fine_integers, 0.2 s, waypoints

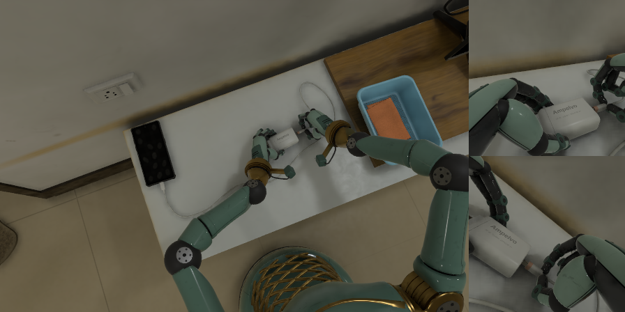R 499 -168 7, 9 21 -97, 99 4 10, 0, tips 15 30 91, 18 44 92, 5 38 53. L 489 -79 17, 9 -66 -74, -99 -12 -1, 38, tips 13 -12 105, 20 -61 105, 4 -62 105. Camera 306 102 917, 20 -7 -98, -36 -93 -1
49900,-16826,711,-20986,-22080,-3223,0,1534,3001,9056,1758,4383,9212,550,3790,5291,48927,-7873,1683,19165,-16994,7428,3756,1324,-1174,10452,1952,-6148,10515,374,-6232,10495

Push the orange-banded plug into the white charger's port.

49874,-16729,742,-20980,-22076,-3222,0,1699,3910,8554,1724,3533,8652,549,3783,5341,48879,-7945,1493,19153,-16975,7384,2211,1770,-5265,8951,1699,-3600,9599,344,-4926,10115
